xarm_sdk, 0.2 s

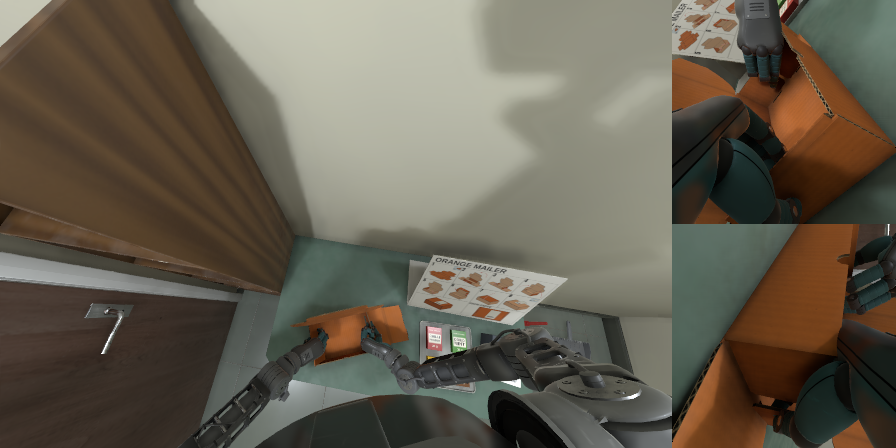R 137 -124 848, 78 -13 -61, 16 99 -1, 0, tips 10 37 123, 17 47 124, 6 45 62, -11 43 55. L 136 87 865, 37 -7 -92, -5 99 -10, 24, tips 13 -28 123, 21 -65 124, 4 -69 124, -12 -69 122. Base. Head -12 69. Camera 215 -12 1809, 35 -8 -93, -21 -98 0
right.set_servo_cartesian([136.9, -123.9, 847.8, -178.9, 52.7, 171.8])
right.set_gripper_position(0)
right.move_thumb(10.2, 37.2, 122.9)
right.move_index(17.3, 47.4, 123.9)
right.move_middle(5.8, 45.2, 61.9)
right.move_ring(-10.7, 43.2, 55.4)
left.set_servo_cartesian([135.5, 87.0, 865.2, -174.1, 21.6, -174.9])
left.set_gripper_position(216)
left.move_thumb(13.3, -28.0, 122.9)
left.move_index(20.6, -65.3, 123.9)
left.move_middle(4.2, -69.4, 123.7)
left.move_ring(-12.2, -69.1, 121.9)
base.move(0.0, 0.0, 0.0)
head.move(-12.1, 68.8)

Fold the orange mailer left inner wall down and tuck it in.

right.set_servo_cartesian([137.6, -127.4, 838.0, -177.8, 53.6, 172.8])
right.set_gripper_position(1)
right.move_thumb(20.5, 78.1, 98.8)
right.move_index(25.5, 11.4, 97.1)
right.move_middle(6.6, 44.9, 62.5)
right.move_ring(-10.2, 42.8, 55.8)
left.set_servo_cartesian([135.4, 86.2, 856.9, -176.0, 21.6, -175.0])
left.set_gripper_position(112)
left.move_thumb(16.9, -31.0, 122.8)
left.move_index(20.7, -69.0, 124.8)
left.move_middle(4.2, -71.8, 124.1)
left.move_ring(-12.2, -69.0, 121.9)
